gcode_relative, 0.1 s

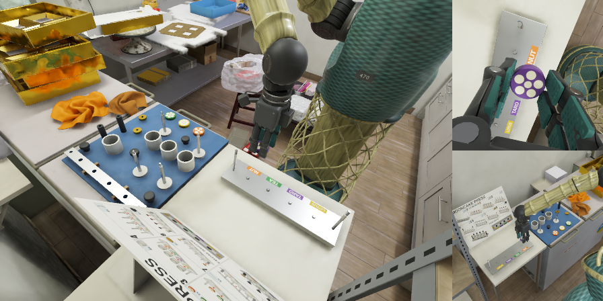R 682 -100 155, -2 -1 -100, -100 -10 2, 40. Camera 1092 81 567, -56 -42 -72, -65 76 7

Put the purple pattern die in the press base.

G91 G1 X2.5 Y19.8 Z-10.4 A0.0 B0.0 C0.0 S31.0
